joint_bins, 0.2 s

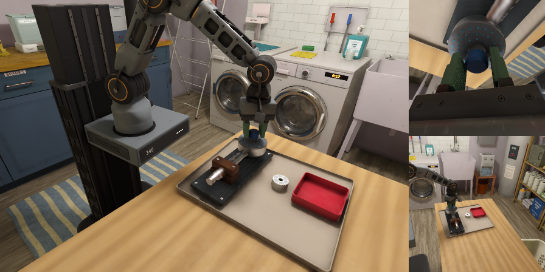R joints -11 23 103 0 53 -114, 501 85 108, 1 0 -100, -82 -57 -1, 38. Torso joints 427. Base. Camera 709 -529 468, -46 73 -52, 84 54 2

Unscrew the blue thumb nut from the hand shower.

128 128 129 127 127 213 103 128 128 128 128
